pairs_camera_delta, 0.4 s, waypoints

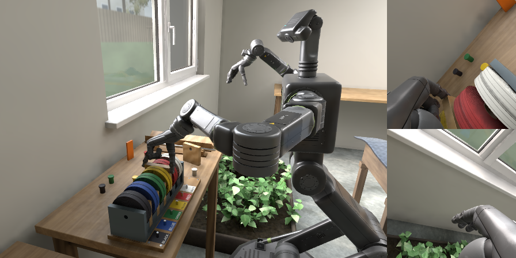R 251 -271 1486, -1 95 33, -75 -22 62, 96, tips 15 -12 123, 21 106 124, 4 106 125, -13 107 122, -28 104 102. L -120 125 859, -15 98 12, 95 17 -25, 60, tips 15 4 125, 15 -97 126, 7 -45 63, -11 -43 57, -20 -38 54. Base. Camera 534, 1 -94 -33

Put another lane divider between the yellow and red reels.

R: position x=+0 y=+0 z=+0 rotation rx=+0.0 ry=+0.0 rz=-0.1 | L: position x=+1 y=+4 z=+3 grip=-15 thumb thumb_x=+1 thumb_y=-28 thumb_z=+1 index index_x=+1 index_y=+26 index_z=+2 middle middle_x=+0 middle_y=+0 middle_z=+1 ring ring_x=+0 ring_y=+0 ring_z=-1 little little_x=+1 little_y=+0 little_z=+1 | base forward=+0 left=+0 turn_left=+0.0
